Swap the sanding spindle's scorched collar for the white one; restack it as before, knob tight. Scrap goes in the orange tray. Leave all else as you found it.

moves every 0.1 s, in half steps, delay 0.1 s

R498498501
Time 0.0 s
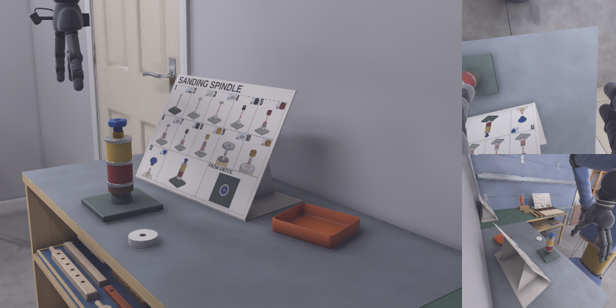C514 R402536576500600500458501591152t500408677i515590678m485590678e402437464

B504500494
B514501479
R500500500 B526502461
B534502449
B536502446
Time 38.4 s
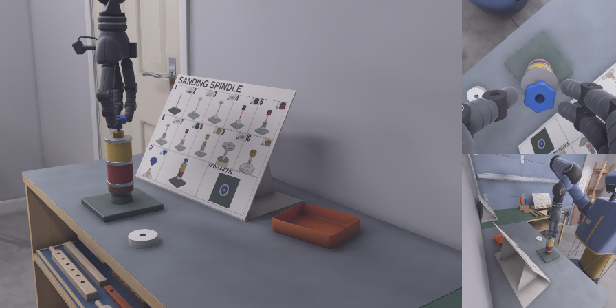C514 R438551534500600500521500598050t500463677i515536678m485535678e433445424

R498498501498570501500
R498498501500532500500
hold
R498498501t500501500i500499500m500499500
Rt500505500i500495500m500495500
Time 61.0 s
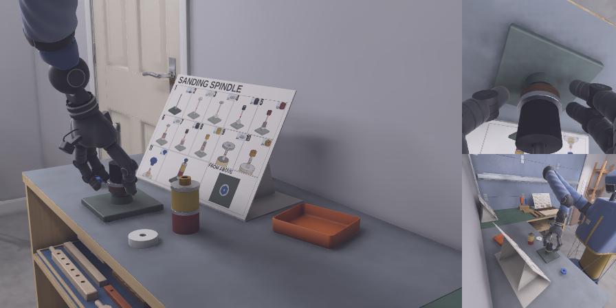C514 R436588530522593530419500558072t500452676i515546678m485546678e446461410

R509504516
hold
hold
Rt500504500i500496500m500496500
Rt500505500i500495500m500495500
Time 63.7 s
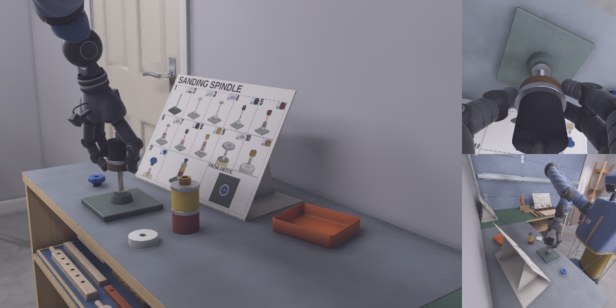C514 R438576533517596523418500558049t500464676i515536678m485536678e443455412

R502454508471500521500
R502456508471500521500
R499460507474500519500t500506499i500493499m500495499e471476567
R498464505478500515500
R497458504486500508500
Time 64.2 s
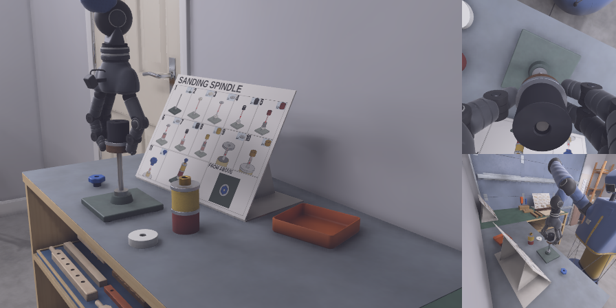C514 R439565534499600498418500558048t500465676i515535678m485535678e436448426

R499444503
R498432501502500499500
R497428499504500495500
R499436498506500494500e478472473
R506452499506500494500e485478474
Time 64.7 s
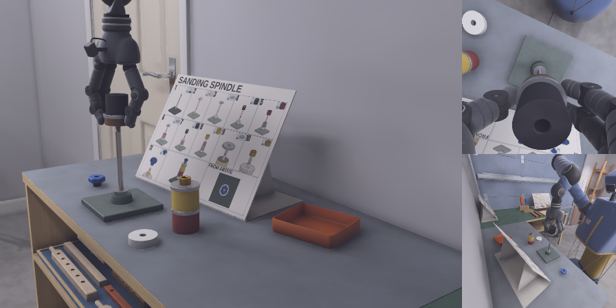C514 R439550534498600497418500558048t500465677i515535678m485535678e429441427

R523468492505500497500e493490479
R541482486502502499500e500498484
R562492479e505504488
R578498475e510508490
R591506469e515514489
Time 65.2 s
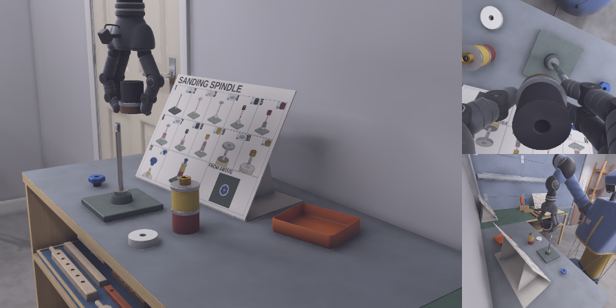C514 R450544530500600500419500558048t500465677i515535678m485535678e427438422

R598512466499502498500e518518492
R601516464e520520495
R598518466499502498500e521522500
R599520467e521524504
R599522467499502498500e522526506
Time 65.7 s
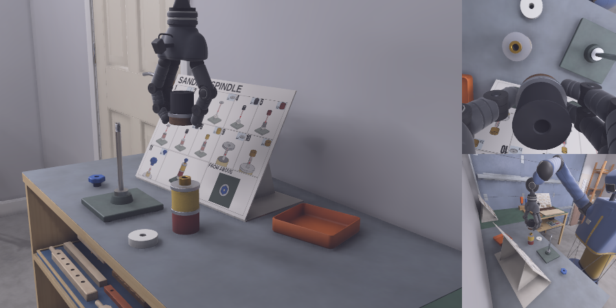C514 R478548521499600500420499559048t500465677i515535678m485535678e432442419

R600524466e524528510
R599526465499502498500e524532514
R600526466e524534518
R599528467500502496500e526538522
R596530467500502496500e527540524
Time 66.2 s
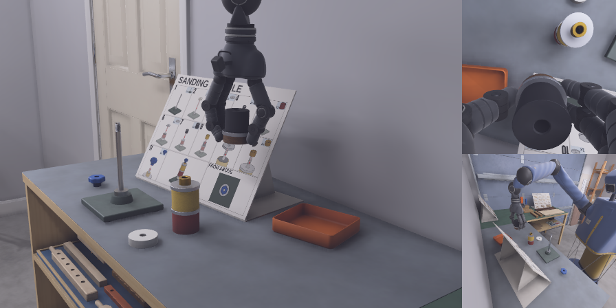C514 R506556511499600500420499561048t500465677i515535678m485535678e438450422

R596532467499502498500e527544528
R594534468499502498500e530548533
R589538470e536562530
R575538474500502496500e541568523
R559536478
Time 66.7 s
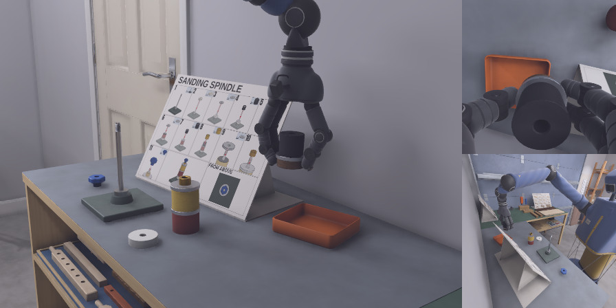C514 R532565503499600500421499562048t500465677i515534678m485535678e445462429

R539532487
R520526495499502498500
R507514501
hold
hold
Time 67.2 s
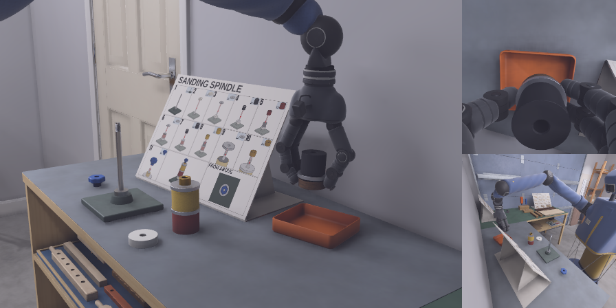C514 R540573500500600500422500563048t500465677i515534678m485535678e450471432

hold
hold
R502514503
R505532504
R510550506
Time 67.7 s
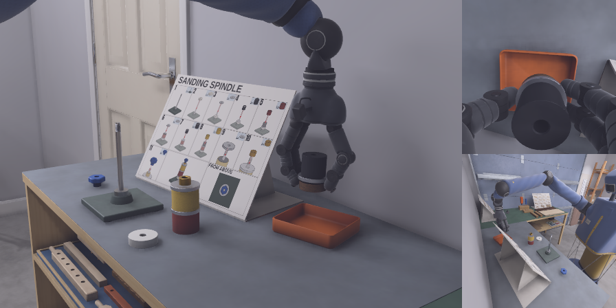C514 R541575500500600500422500563048t500465677i515534678m485535678e451472432

R513558507
R507562505e526560506
R502558503e526558497
R498546501
R496532500
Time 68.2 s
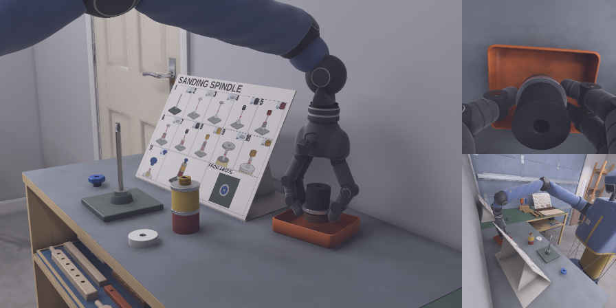C514 R543592501500600500422500563048t500465677i515534678m485535678e456483432

R497522502
R498518501
R497510499
hold
hold
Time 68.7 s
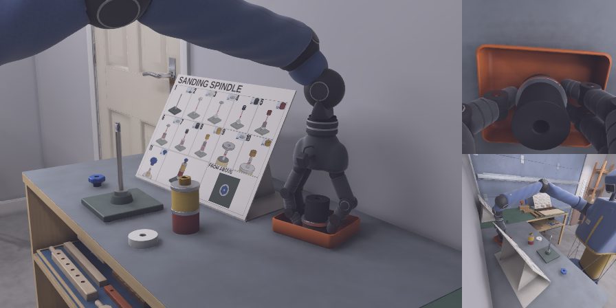C514 R543597501500600500422500563048t500465677i515534678m485535678e458487431

R497504499t500505499i500496499m500497500
Rt500502500i500499500m500499500
Rt500499500i500501500m500501500
Rt500497500i500502500m500502500
Rt500496500i500503500m500503500
Rt500495500i500505500m500505500
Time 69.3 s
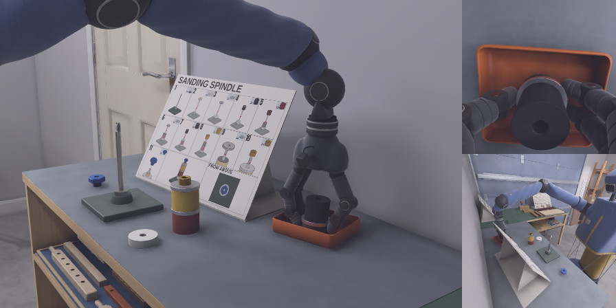C514 R543597501500600500422500563050t500464676i515535678m485536678e458487431

Rt500492500i500508500m500508500
Rt500491501i500508501m500508501
Ri500507501m500508501
Rt500495501i500506501
Rt500496500m500505501
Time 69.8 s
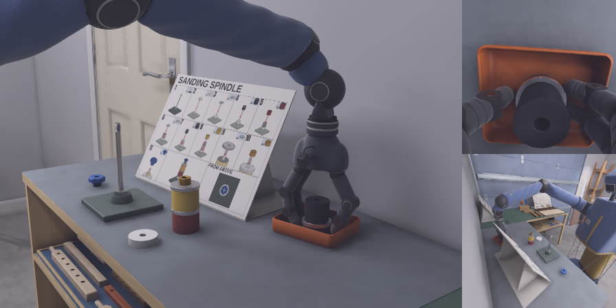C514 R543597501500600500422500563064t500456677i515541678m485542678e458487431

Rt500497500
Rt500501500i500500501m500501500
Rt500506499i500496500m500497500
Rt500510499i500494500m500494500
R497500502t500508499i500494499
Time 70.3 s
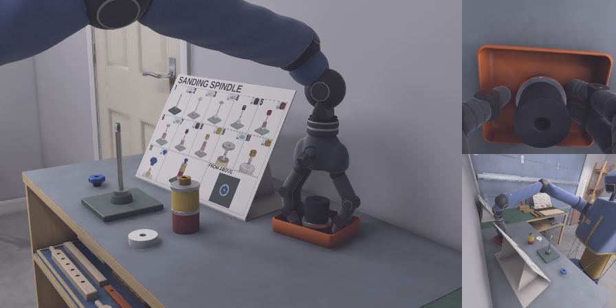C514 R543597501500600501422500563067t500454677i515543678m485544678e458487431

R497478499t500503500i500497500m500497500
R497452499t500496500i500502500m500501500
R498420501t500493501i500505501m500504500
R496408500t500494500m500503500
R490418494t500496500i500504500m500503500
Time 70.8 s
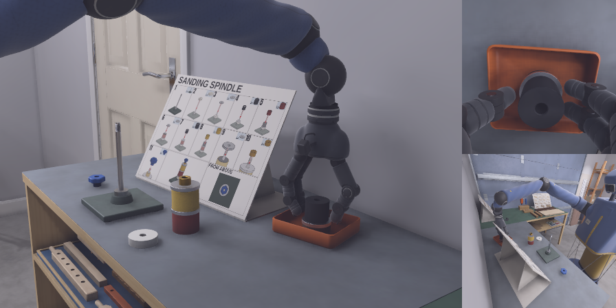C514 R544588501500600500422500563061t500458676i515541678m485541678e456482432

R482438485t500498500
R461454467
R440462451500498500500e486452423
R423470445
R412478446
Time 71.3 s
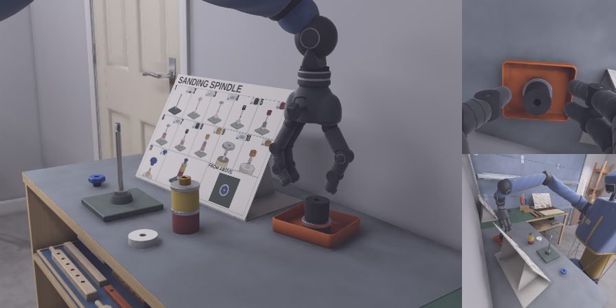C514 R536572494501600500422501562068t500454676i515545678m485544678e451470420

R405488450499498503500
R403494458e481480414
R399500467499498503500e482484423
R394502475e482490427
R393508482499496503500e487498436
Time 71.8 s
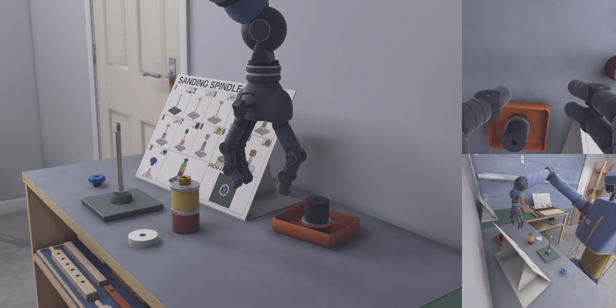C514 R511569481501600500421501561068t500454676i515545678m485544678e445461393

R396512490e489502449
R394516500e494504460
R392520508499498503500e497506470
R397524517e502510483
R398530523501498502500e508514493
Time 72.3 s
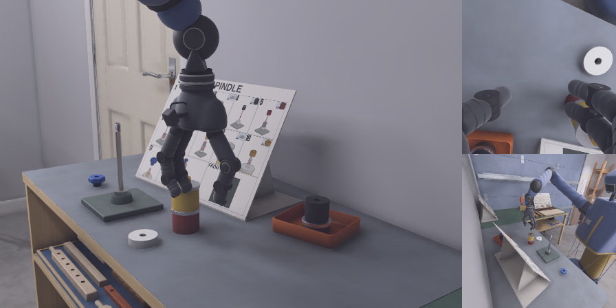C514 R483574478502600500420501559068t500454676i515545678m485544678e442460379

R404536529e513516507
R413540533499498503500e518518515
R434544530e521524520
R459540521501498502500e518524515
R479524512e512516505
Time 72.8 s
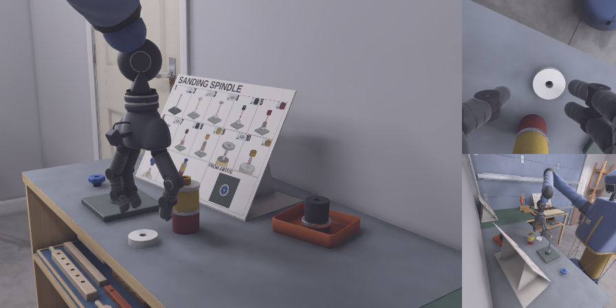C514 R460584485501600499419501558068t500454676i515545678m485544678e444463382

R491506505
R497496502501500502500
hold
R498500501
R500514504
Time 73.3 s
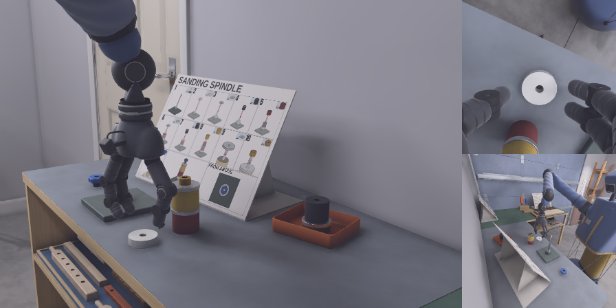C514 R457587486500600500418500558068t500454676i515545678m485544678e445464383

R504528507
R504534507
R502532503
R498530501
R498526501
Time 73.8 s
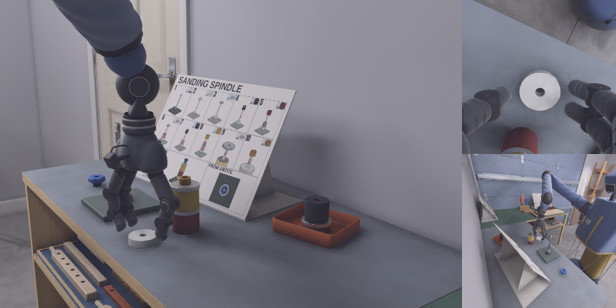C514 R458595487500600500418500558068t500454676i515545678m485544678e449469385

R498516501
Re501502502
hold
hold
Rt500504500i500496500m500496500
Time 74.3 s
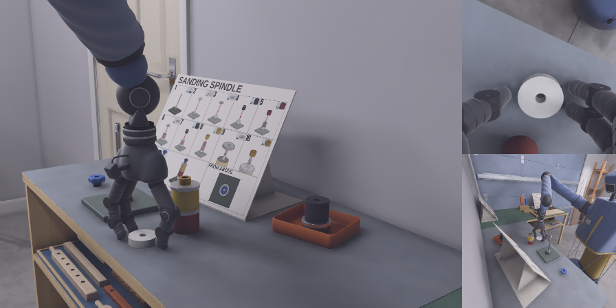C514 R458598487500600500418500558068t500454676i515545678m485544678e450471386

Rt500505500i500495500m500495500
Rt500505500
Rt500505500i500495500m500495500
Rt500505500i500495500m500495500
Rt500505500m500495500
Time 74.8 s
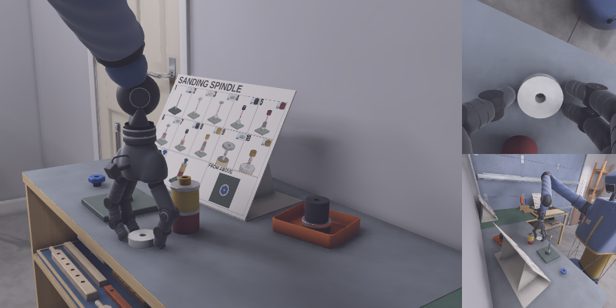C514 R458598487500600500418500558058t500460677i515541678m485540678e450471386

Rt500505500i500495500m500495500
Rt500505500i500495500m500495500
Rt500501500m500500501
Ri500500501m500499500
Rt500504499i500498499m500497499
Rt500507498i500496499m500495499
Rt500509498i500495499m500494499
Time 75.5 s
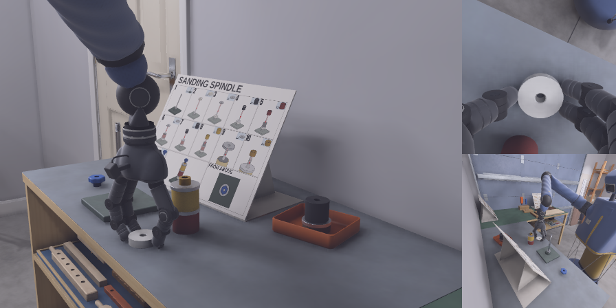C514 R458598487500600500418500558050t500463677i515536678m485536678e450470386

hold
Ri500495499m500494499
Ri500494499
hold
R497494502
R497472502
R495444503
R484418512e473456497
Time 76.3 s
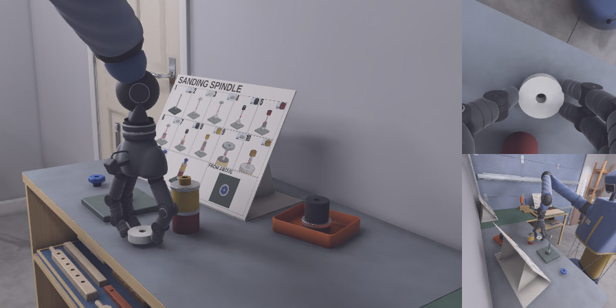C514 R458595487500600500418500558049t500465676i515536678m485536678e449469385

R472404523e469446506
R461402536e470448517
R455408546e472452527
R455416555e474454540
R456418564e476458548
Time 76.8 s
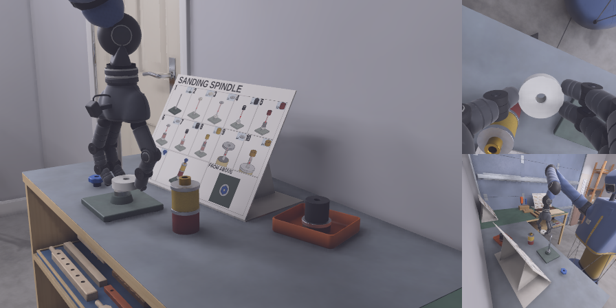C514 R449570495501600500418501558048t500465676i515536678m485536678e441456388

R456422573e479462556
R461428577e478464563
R469432584e478466570
R477436589e479472576
R485448591e482480579
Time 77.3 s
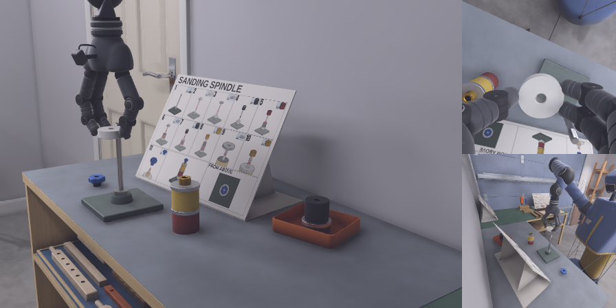C514 R439551515501600500418501558048t500465676i515536678m485536678e433444404

R492460587e484486578
R498486570e494498563
R502506549
R503510526
hold
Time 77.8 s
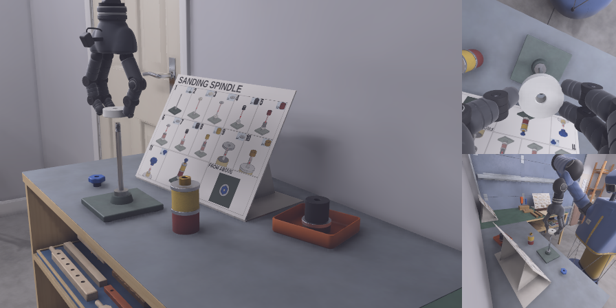C514 R438546534500600499418500558048t500465676i515536678m485536678e430441423

hold
R496498500
hold
hold
R498510501
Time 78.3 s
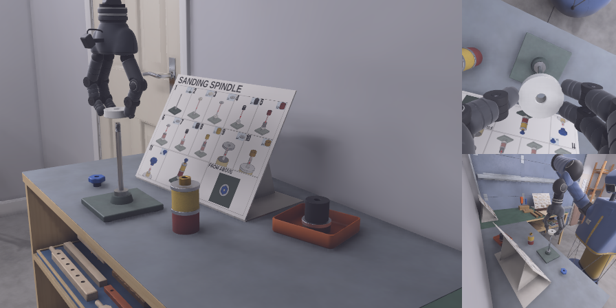C514 R438546534500600500418500558048t500465676i515536678m485536678e430441424

R498522501
R498524501
R497522502
R497530502
R497542502502500499500
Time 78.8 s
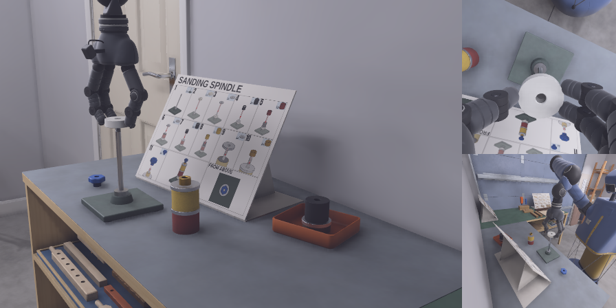C514 R439552534500600500418500558048t500465676i515536678m485536678e433444424

R497548499507500496500e524526486
R496546497515500489500
R495548496522500483500
R495556496528500480500
R496558497529500479500
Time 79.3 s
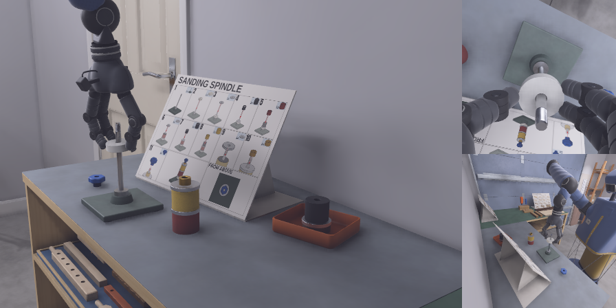C514 R438566533509599512418501558048t500465676i515536678m485536678e439451419

R495556498528500480500
R495552498522500485500e524538470
R496548497514500492500e521534484
R496546500507500496500e520532495
R498544501
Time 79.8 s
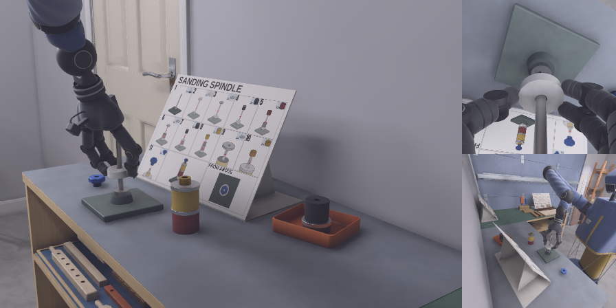C514 R438581533521593530418500558048t500465676i515536678m485536678e446461410

R498536501
R498524501
hold
R498502501
hold
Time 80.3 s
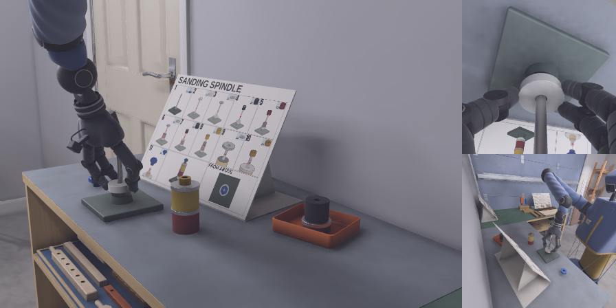C514 R438588533521593531418500558048t500465676i515536678m485535678e449466411

hold
Rt500504499i500497499m500497499
Rt500499500i500499500m500499500
Rt500498500i500501500m500502500
Rt500497500i500503500m500503500
Rt500496500i500504500m500504500
Rt500492500i500508500m500508500
R497498502t500491500
hold
